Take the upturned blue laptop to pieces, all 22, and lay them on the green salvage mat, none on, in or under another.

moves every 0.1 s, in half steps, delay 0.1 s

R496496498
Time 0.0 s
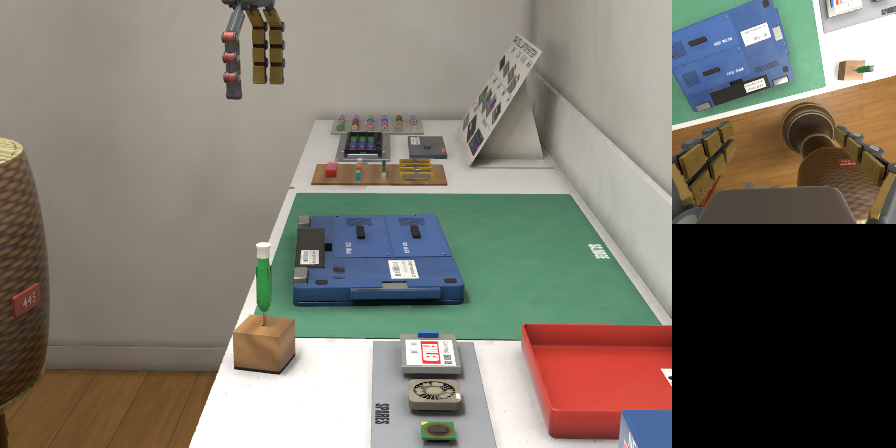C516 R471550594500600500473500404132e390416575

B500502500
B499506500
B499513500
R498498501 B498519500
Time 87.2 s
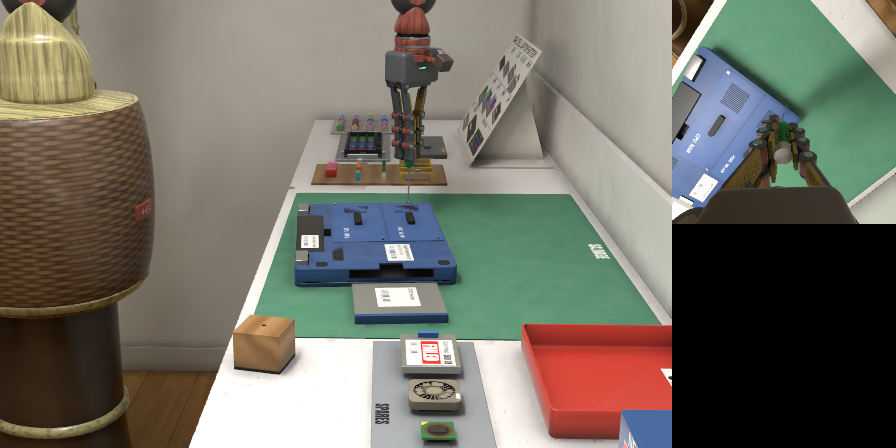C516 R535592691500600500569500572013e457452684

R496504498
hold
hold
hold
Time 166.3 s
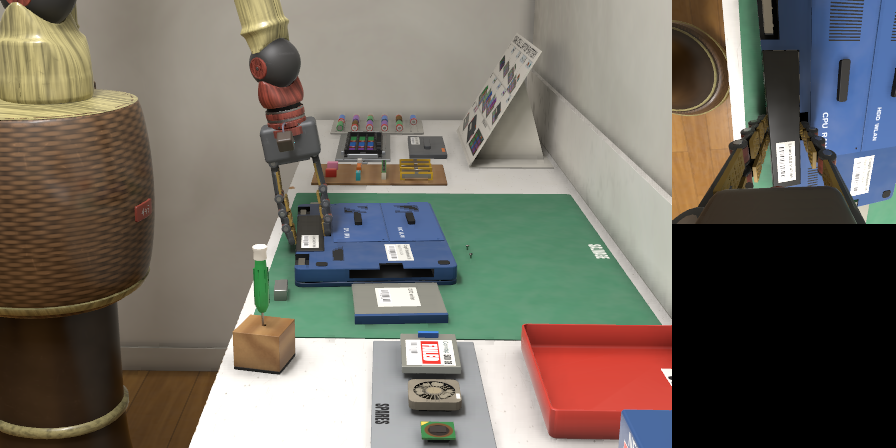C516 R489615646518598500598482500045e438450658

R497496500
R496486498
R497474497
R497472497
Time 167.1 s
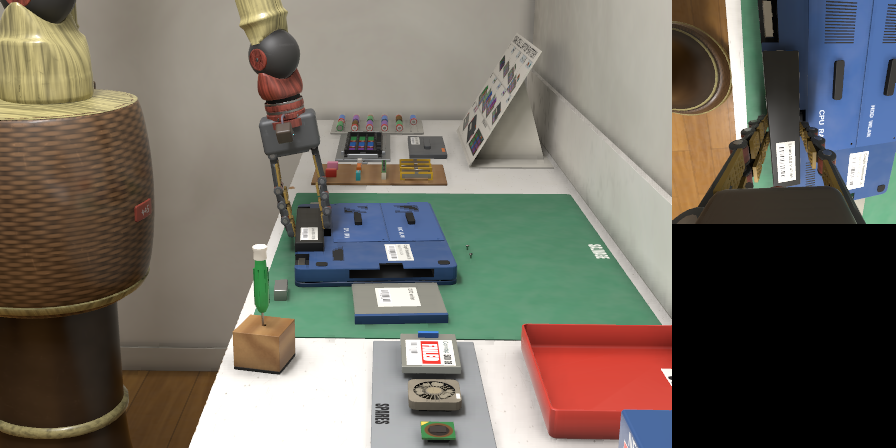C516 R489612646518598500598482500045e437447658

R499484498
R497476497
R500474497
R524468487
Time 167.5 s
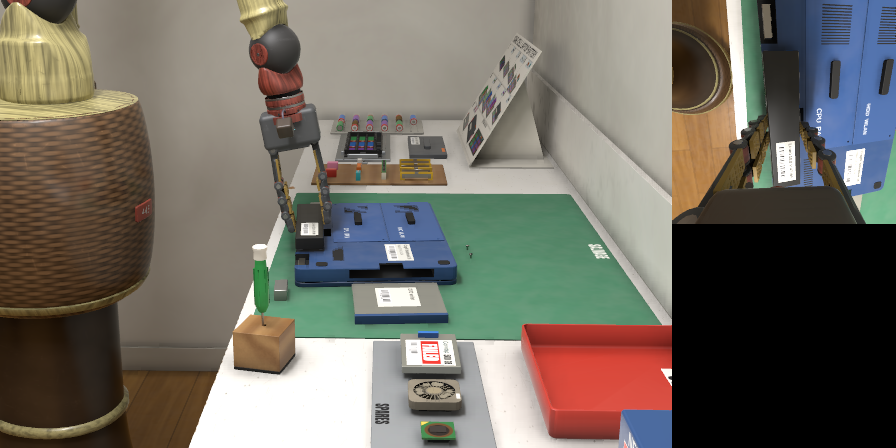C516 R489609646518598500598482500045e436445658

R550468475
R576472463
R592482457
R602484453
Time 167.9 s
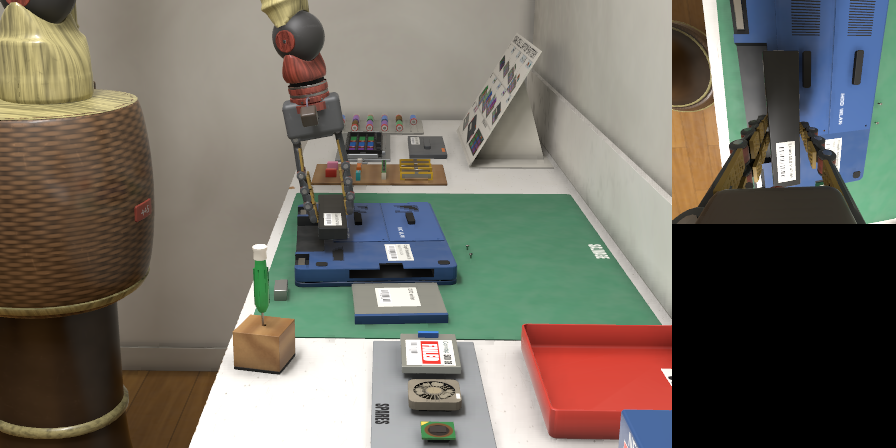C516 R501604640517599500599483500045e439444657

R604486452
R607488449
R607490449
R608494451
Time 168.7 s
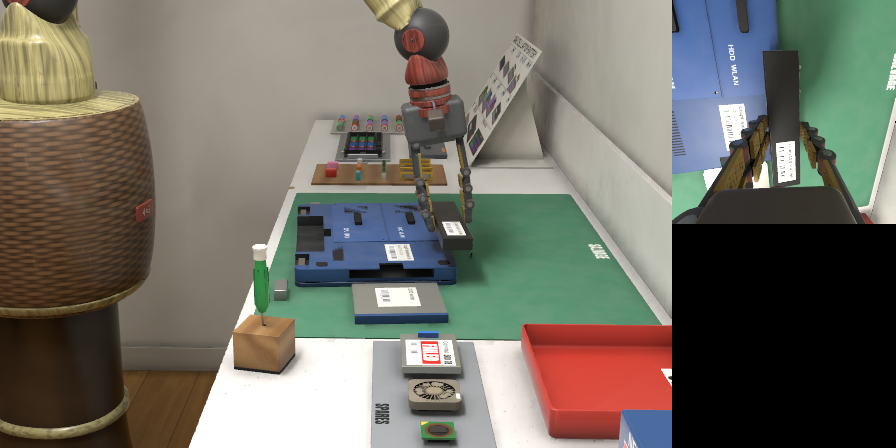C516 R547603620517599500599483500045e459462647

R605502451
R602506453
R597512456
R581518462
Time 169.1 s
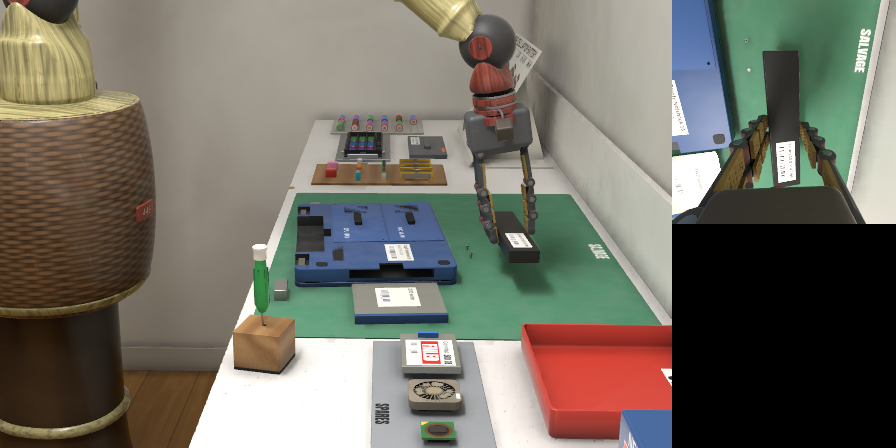C516 R569605609516599500599484500045e470480642

R562526470
R532536485
R509540495
R496536501500500497500
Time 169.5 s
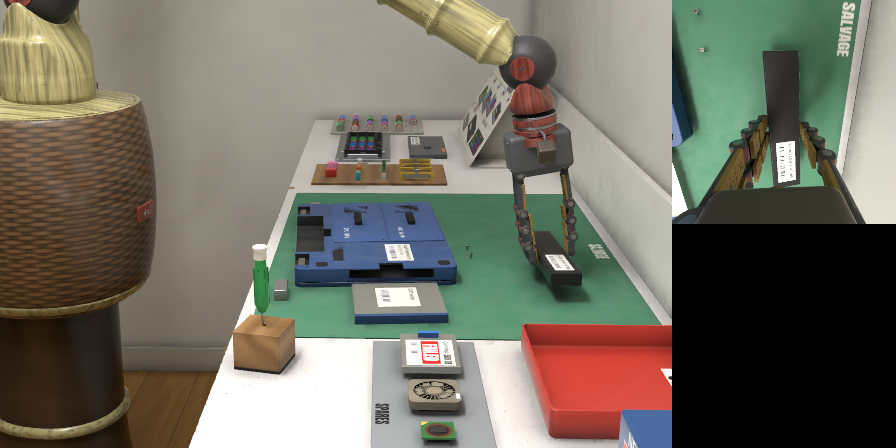C516 R580613604517599500599483500045e477500639

R496526501502500499510
R497516503500500500507
R498506501
hold
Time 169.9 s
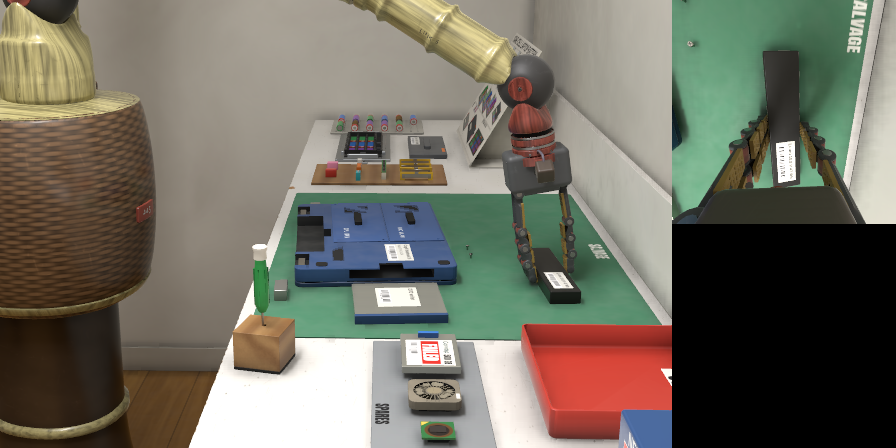C516 R580618604517598500598483500047e478505638

hold
hold
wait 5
R494494502
hold
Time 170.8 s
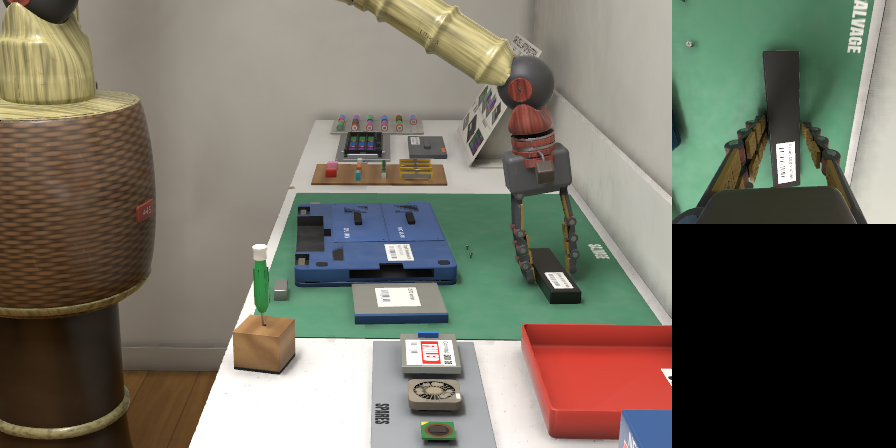C516 R580619604517598500598483500052e478506638

hold
hold
R496498501
R496494501
R496482501
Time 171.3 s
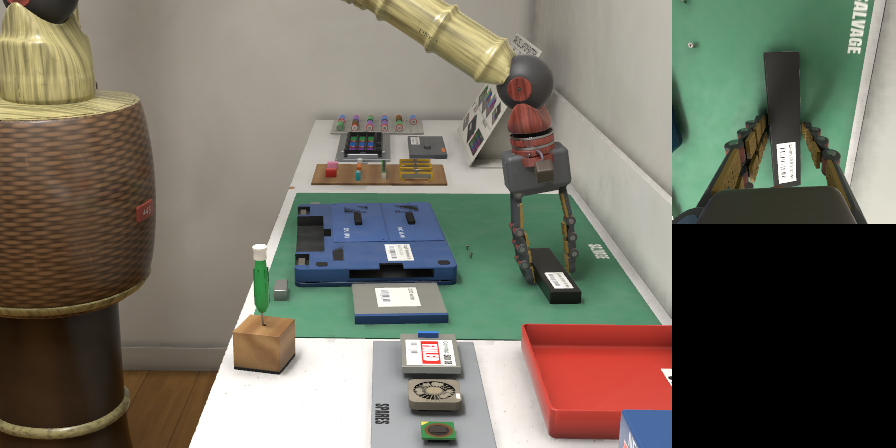C516 R580619604517598500598483500052e478505639

R496464501
R496448501
R493440504500500500476
R474448528501500502500
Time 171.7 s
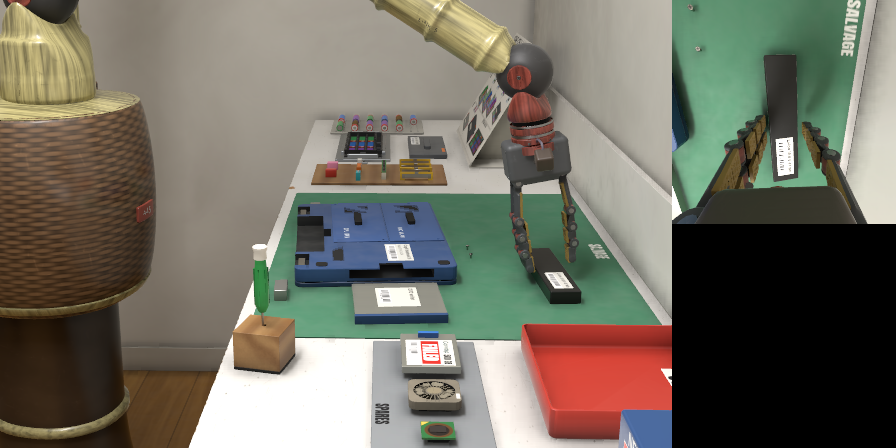C516 R580613604518598500598482500052e477500639

R454458554501500504500
R435468575501500507500
R428476584499500508500
R423486591501500510500
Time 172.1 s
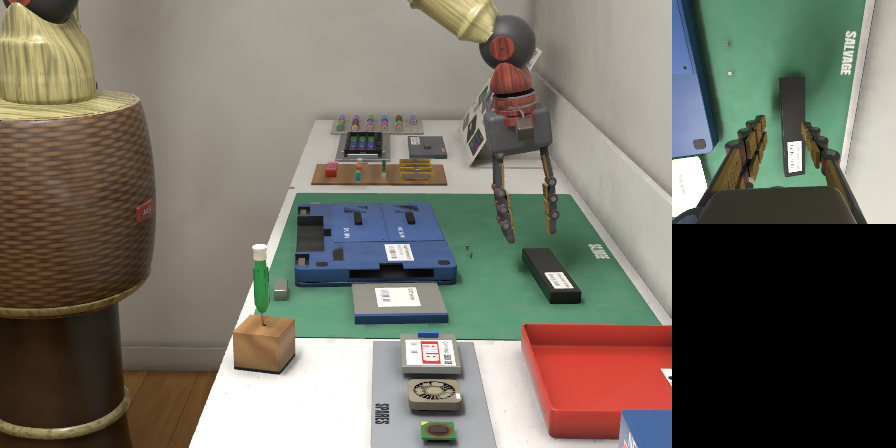C516 R572604614516599500599484500050e473484644

R423492594501500510500
R423496594501500510500
R420500594501500510500
R420502594501500510500
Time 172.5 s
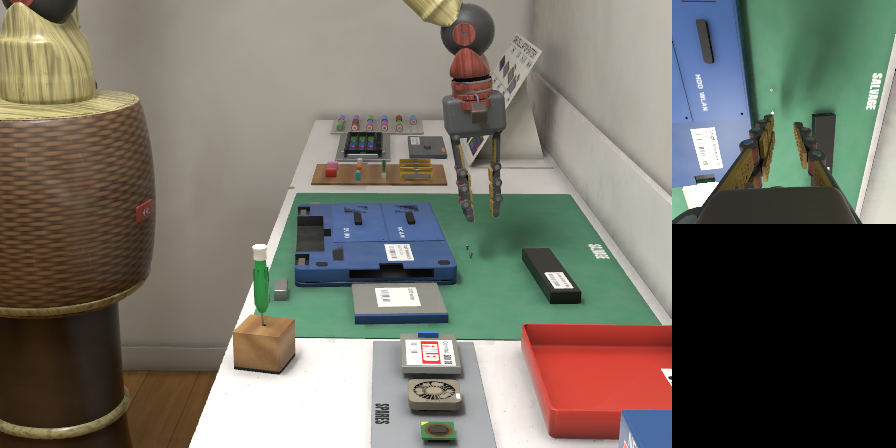C516 R557603633510599500599490500028e467469654

R421504592501500510500
R426508586501500510500
R432514578502500509500
R448520559501500507500
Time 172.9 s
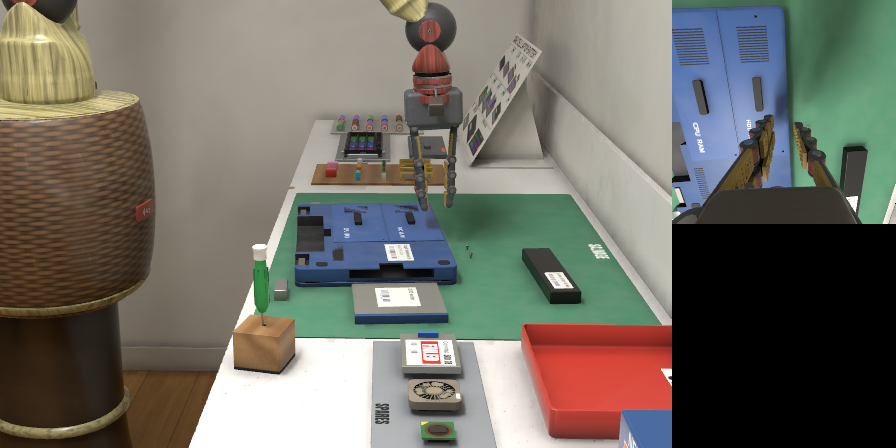C516 R541604653504600499600496500028e462461664

R465522539
R482514519503500503500
R493502504
hold
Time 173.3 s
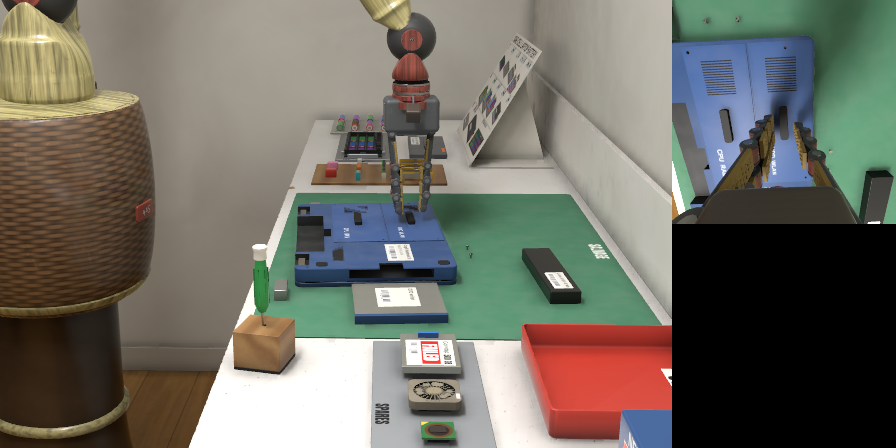C516 R533609662501600500600499500028e462460669

hold
hold
hold
R499498498
R500498497
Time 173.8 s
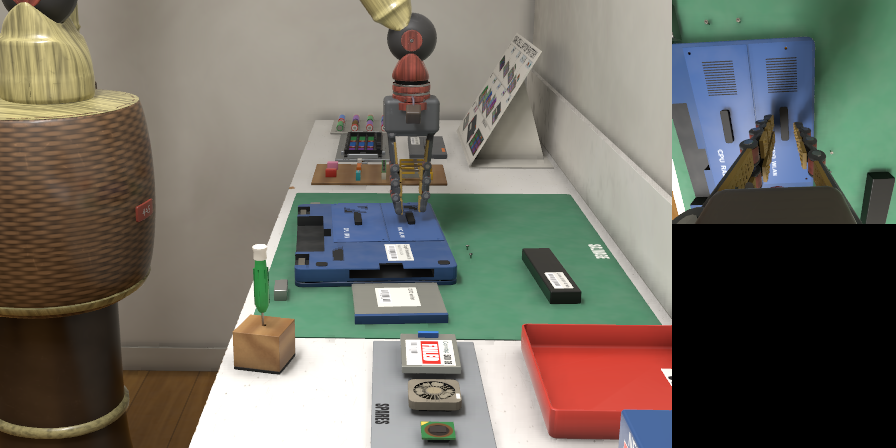C516 R533609662501600500600499500028e462460669

hold
hold
hold
R496504501500498500500
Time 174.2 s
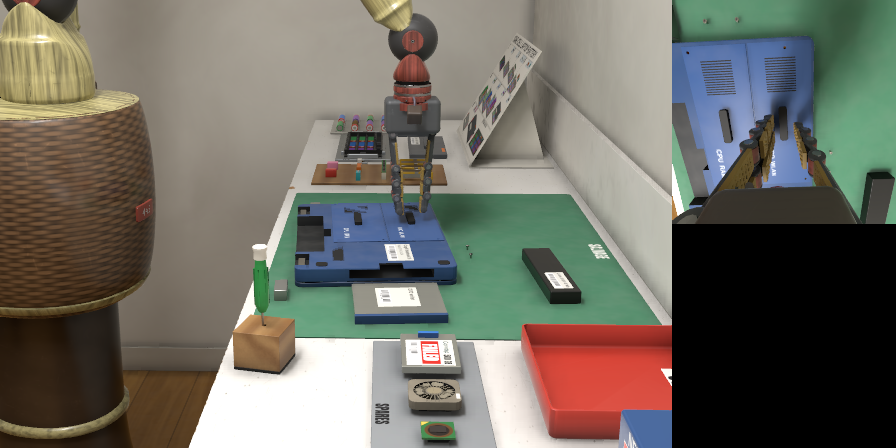C516 R533609662501600500600499500028e462461669

R497514503
R497516503
R499512498
R499506498
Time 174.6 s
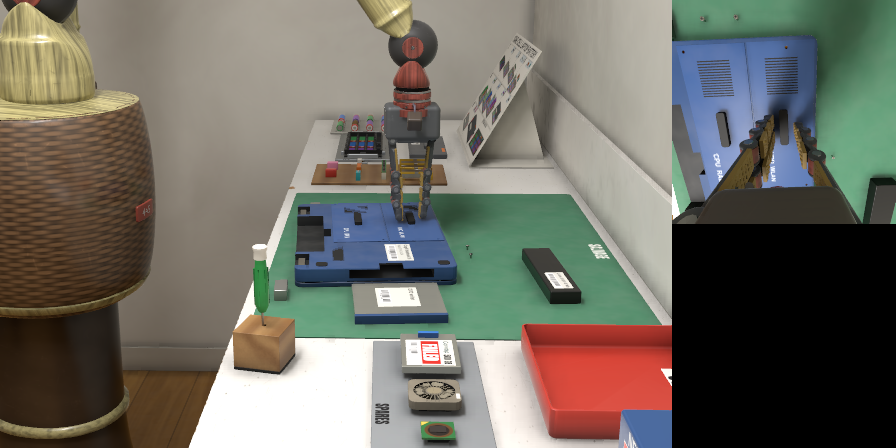C516 R533612663500600500600500501028e463463669

hold
hold
R497498500500500500490
R497498500500500500472
hold
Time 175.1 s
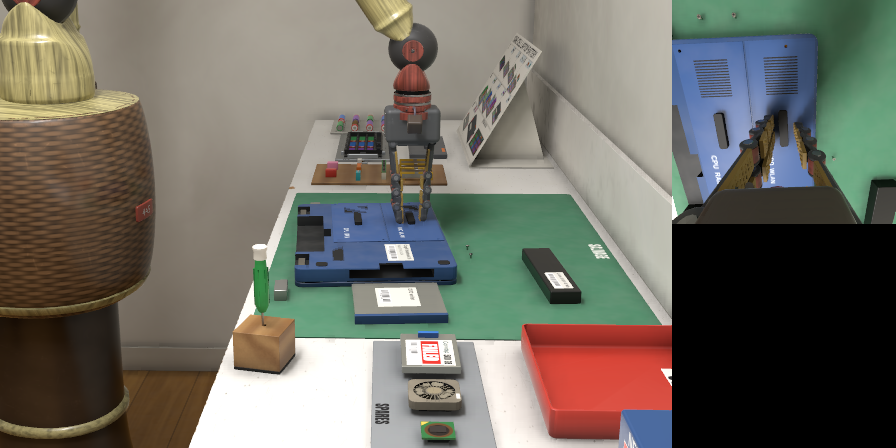C516 R533613663500600500600500501028e464464669

hold
hold
hold
hold
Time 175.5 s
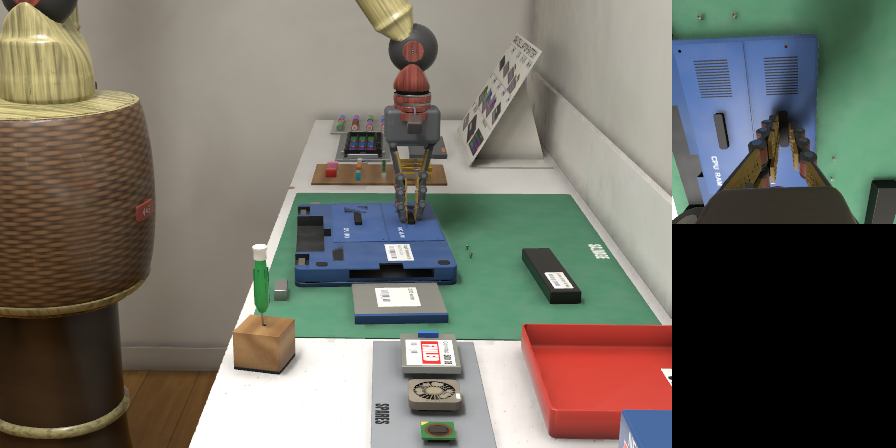C516 R533613663500600500600500501013e464464669

hold
hold
hold
R499494498
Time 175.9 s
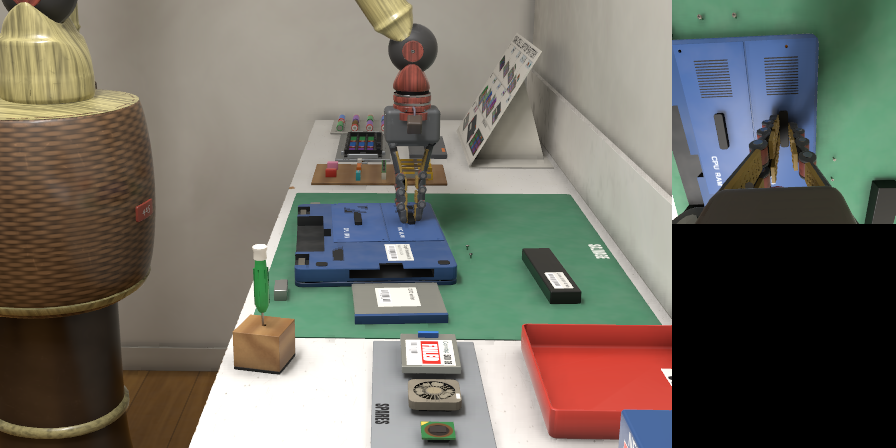C516 R533613663500600500600500501012e464464669

R499482498
R499470498
R497472497
R496488498
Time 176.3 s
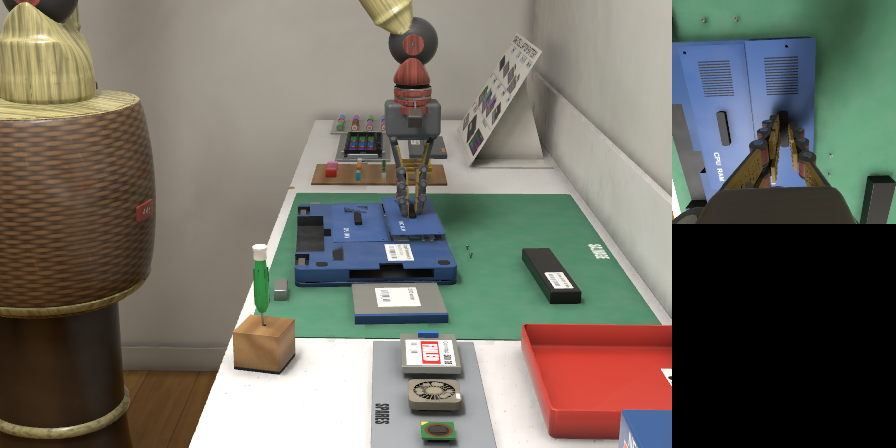C516 R534610663501600500600499501012e463462669

hold
hold
hold
R521480500
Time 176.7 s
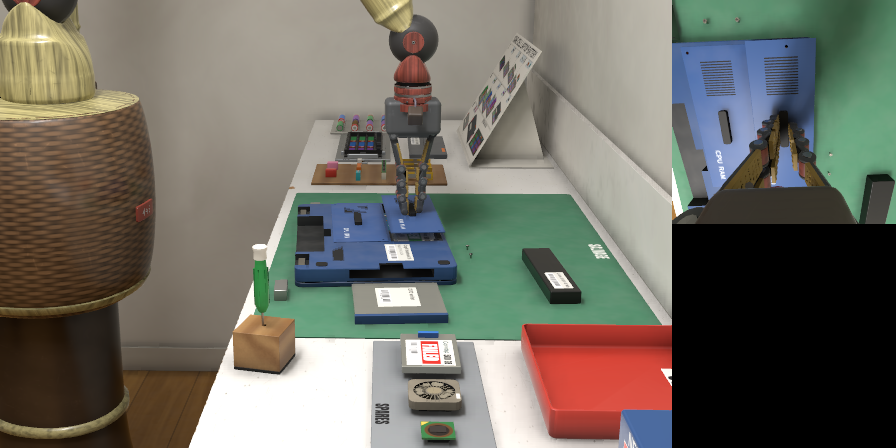C516 R534609663500600500600500501012e462461669

R551466501
R584466502
R602480501
R616490502
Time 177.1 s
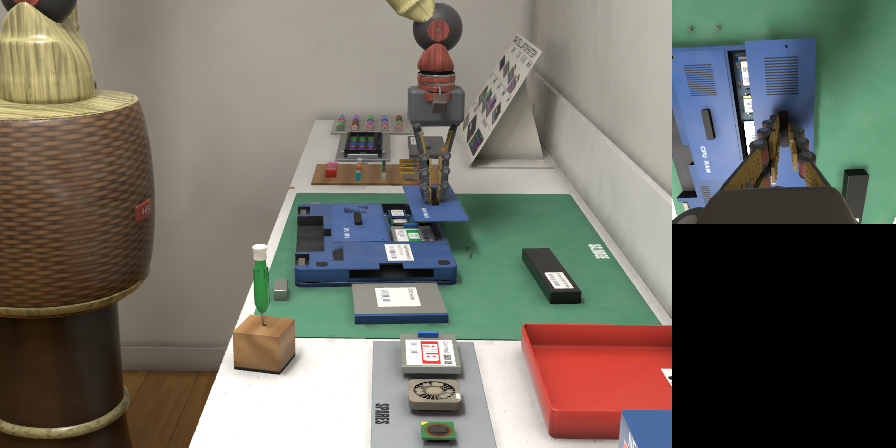C516 R546604663500600500600500501012e465464669

R619496503
R612504503
R603510503
R585522503
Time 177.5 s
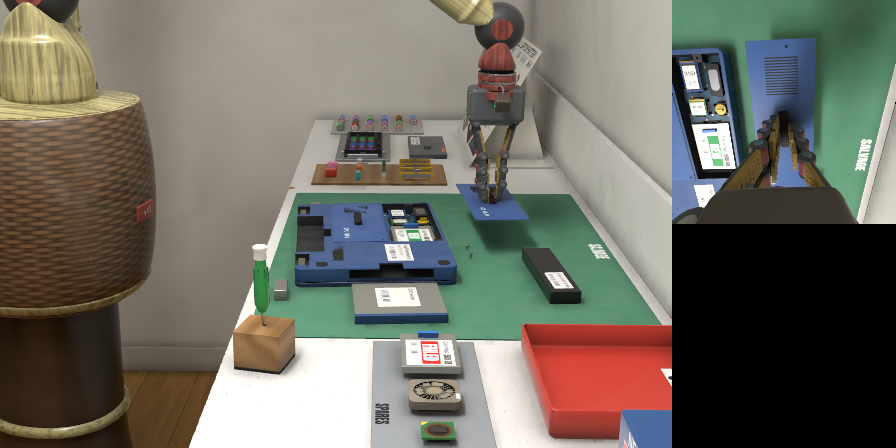C516 R571605664499600500600501501012e477481670

R567534500
R534544500
R509546498500502497500
R496538498
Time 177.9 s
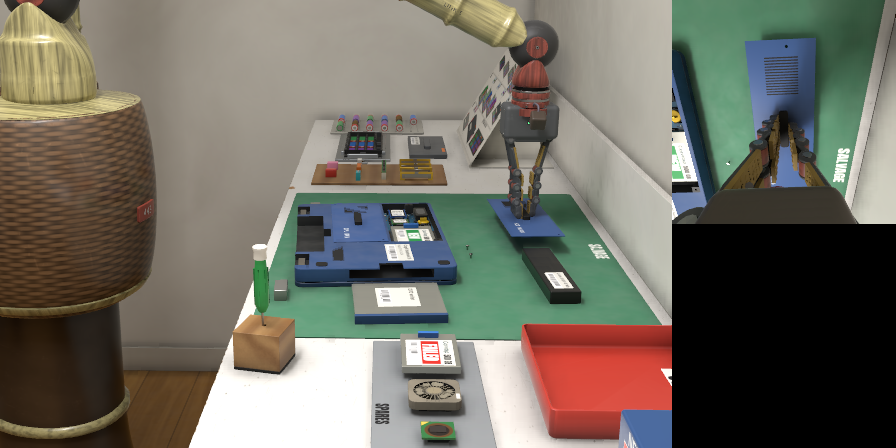C516 R583614664499600500600501501012e484502670

R496528498500500497510
R496516498499500498507
R494510500500500500500
hold
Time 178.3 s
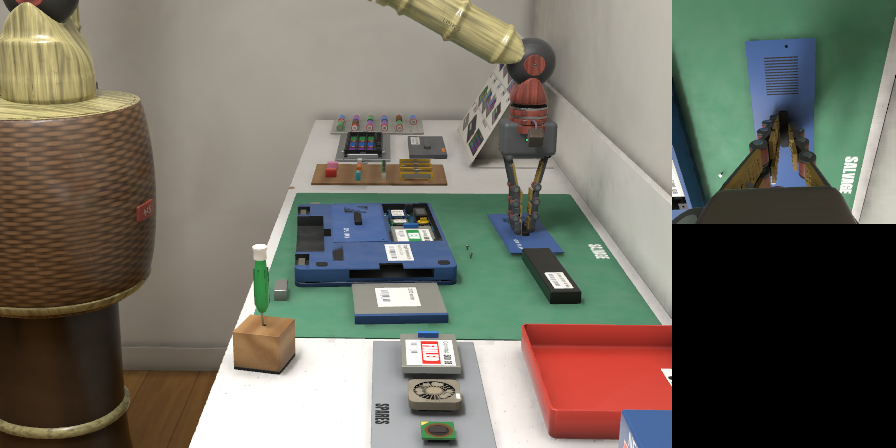C516 R583620664500600500600500500012e485508670

hold
hold
hold
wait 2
R496482498
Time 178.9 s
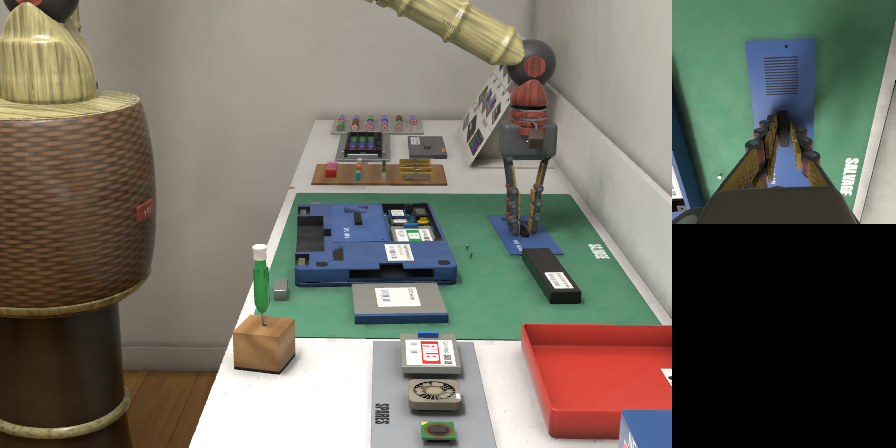C516 R583620664500600500600500500019e485508670

R496466498
R496448498
R489444499500500500509
R466446498
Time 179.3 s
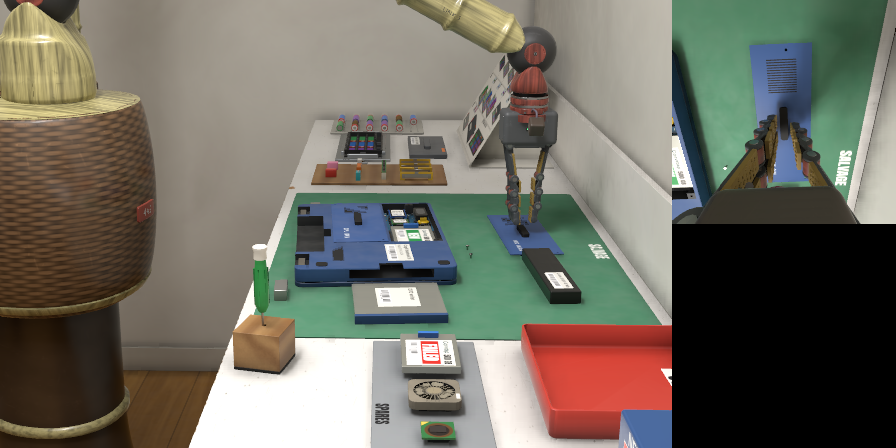C516 R583613664500600500600500500019e484504670

R436454497
R411464495
R394474497
R383484496
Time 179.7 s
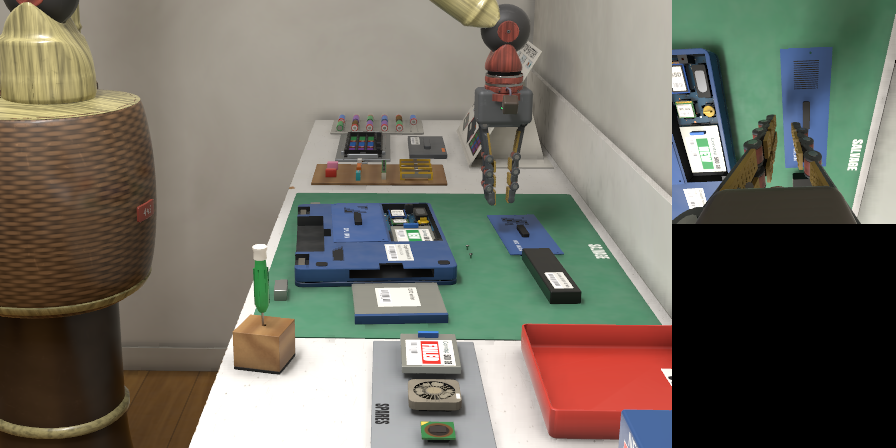C516 R569605664501600500600499500025e478484670

R381488495
R381494495
R380498496
R378500497
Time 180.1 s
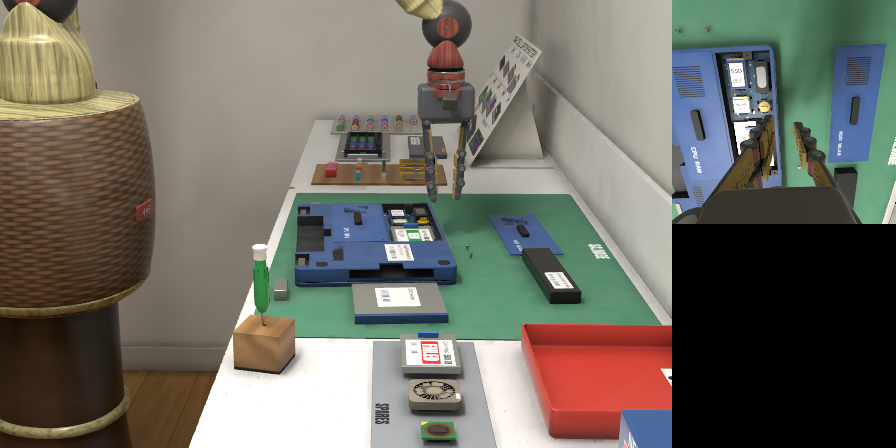C516 R545604663501600500600499500028e466465670

R380502496
R385506496500498503500
R395510496
R417516496
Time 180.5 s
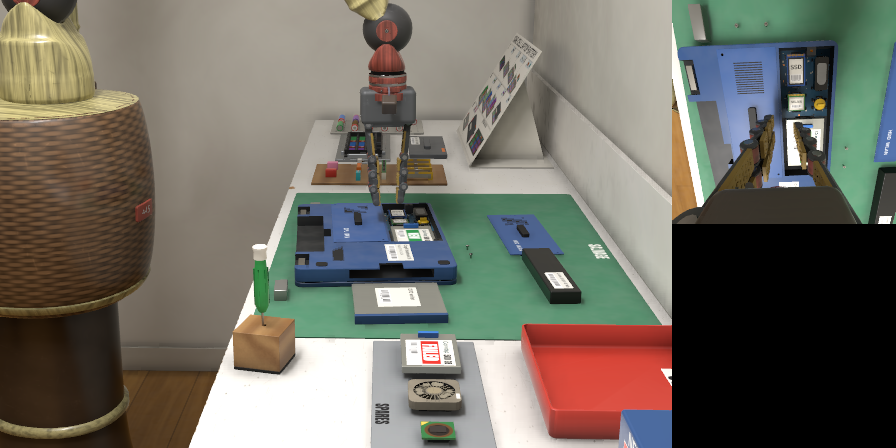C516 R521605663501600500600499501028e455454669

R441522496
R469516498
hold
R497496500
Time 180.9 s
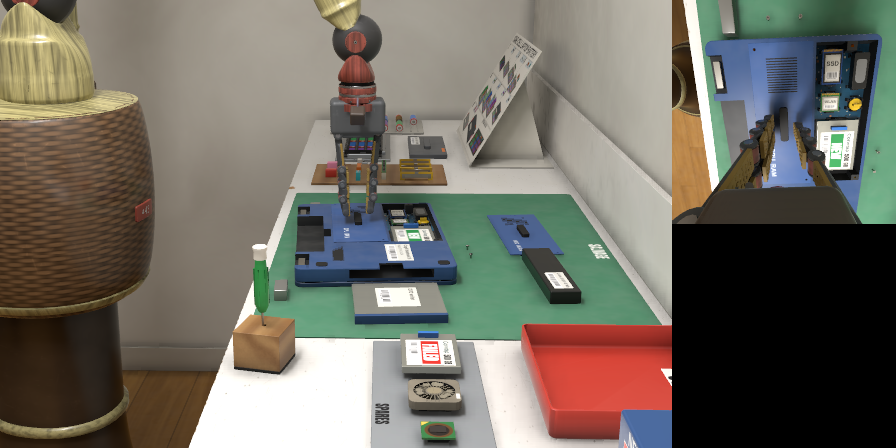C516 R510609662501600500600499501028e452452669

hold
hold
hold
R499504498
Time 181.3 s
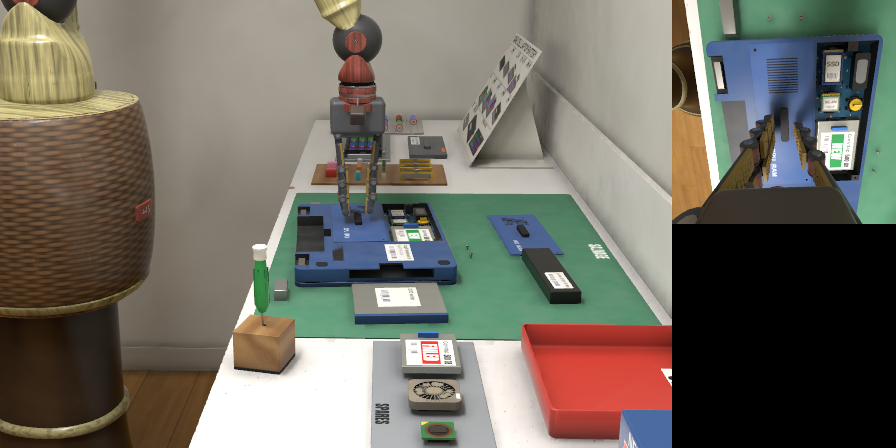C516 R510609662500600500600500501028e452452669

R500512500
R499516498
R499512498
hold
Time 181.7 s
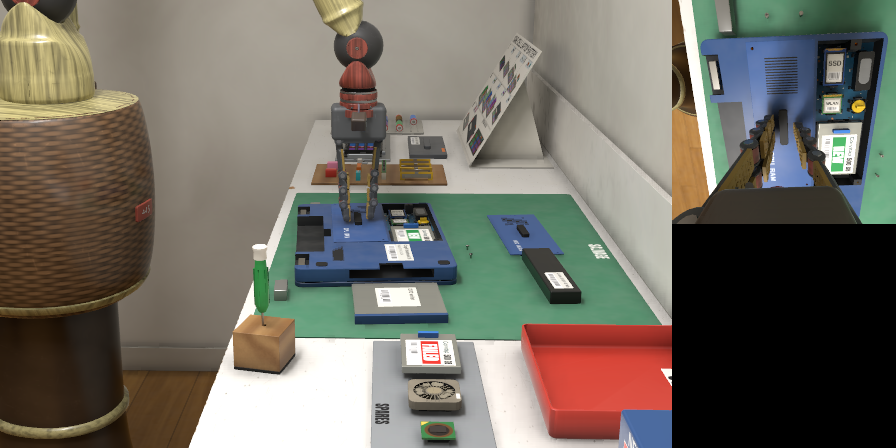C516 R511612662500600500600500501028e453454669

R497500500
R497498500500502500472
hold
hold
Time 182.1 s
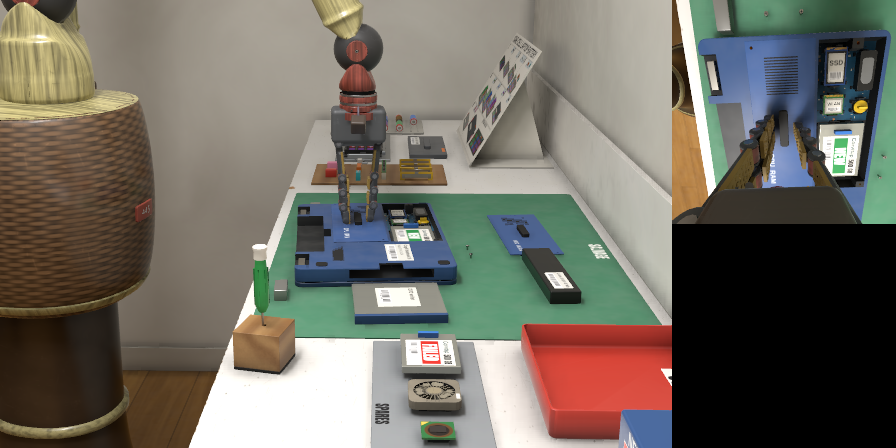C516 R511613662500600500600500500028e454454669

hold
hold
hold
hold
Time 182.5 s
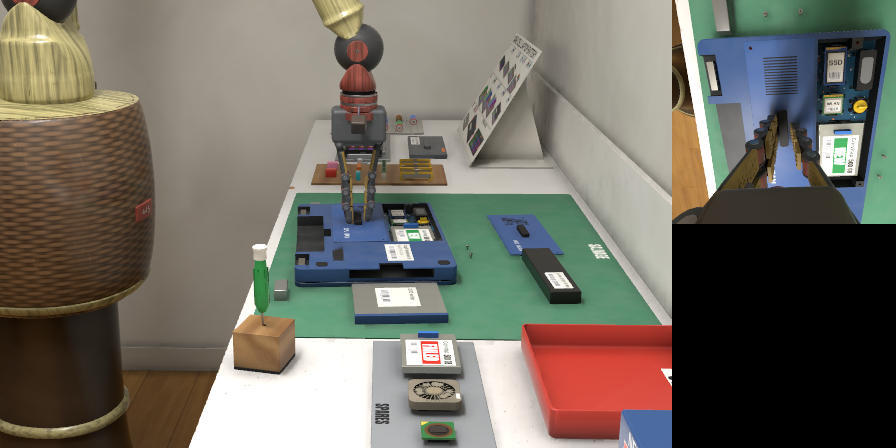C516 R511613662500600500600500500015e454454669

hold
Re514496498
hold
hold
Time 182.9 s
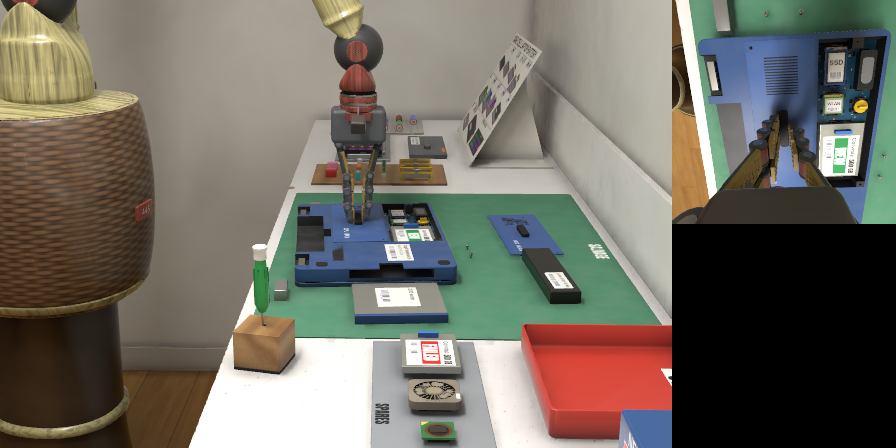C516 R510613662500600500600500500012e454454669

hold
R499494498
R499484498
R499472498
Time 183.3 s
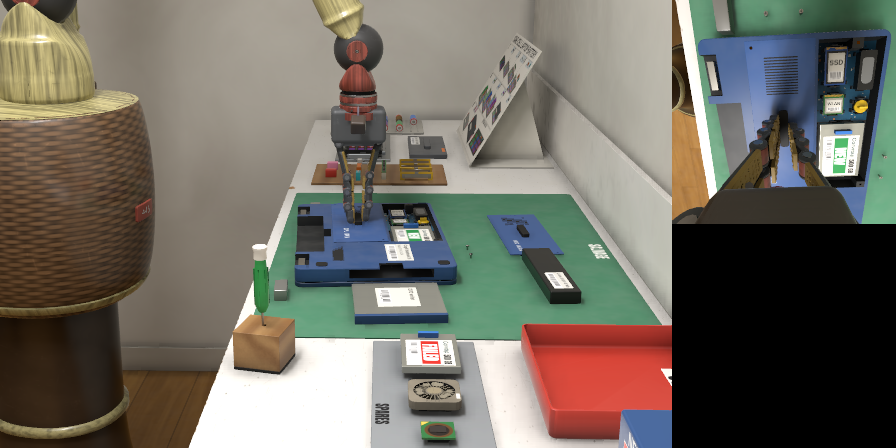C516 R510613662500600500600500500012e455454669

R497472500
hold
hold
hold
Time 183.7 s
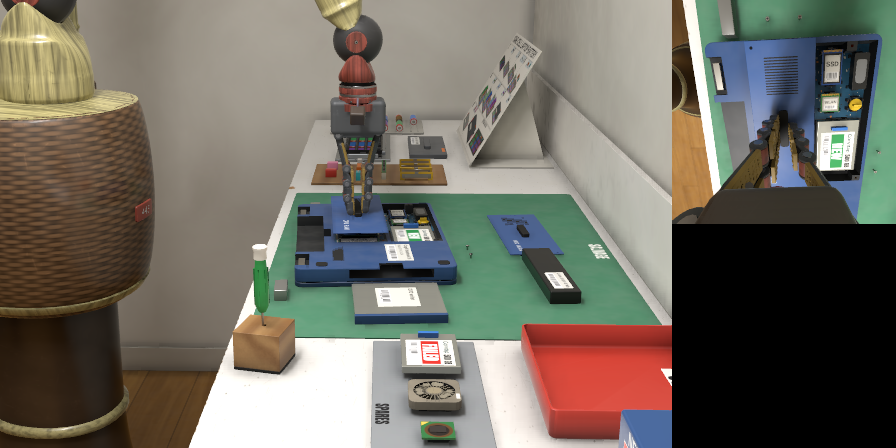C516 R510609663500600500600500500012e453452669

hold
R513482475
R530470452
R549470431
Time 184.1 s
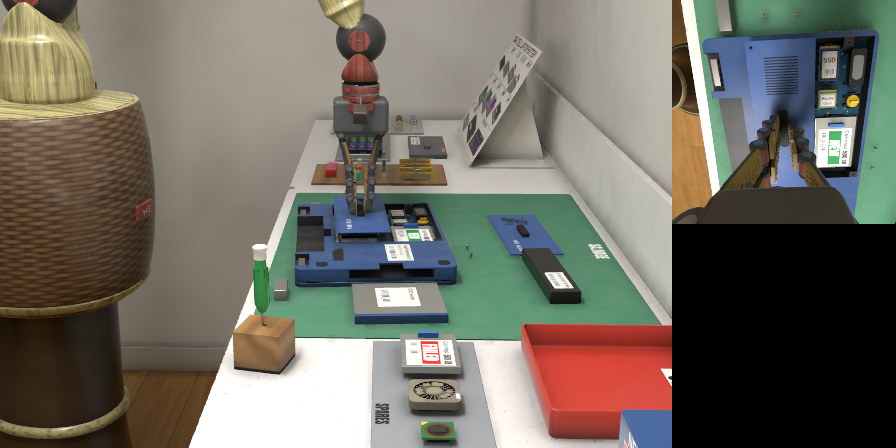C516 R513607660500600500600500500012e453452668

R557482419
R564488409
R567490407
R566492405
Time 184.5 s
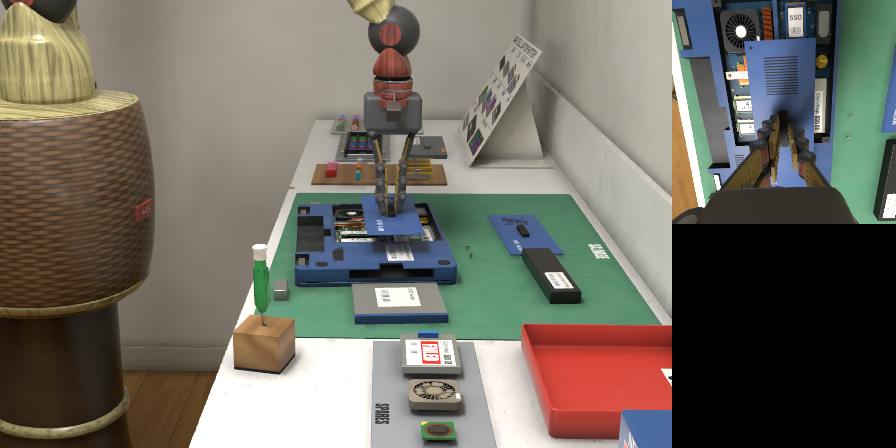C516 R525604642499600501600501500012e456455659

R568492404
R568496404
R568500404
R566504405
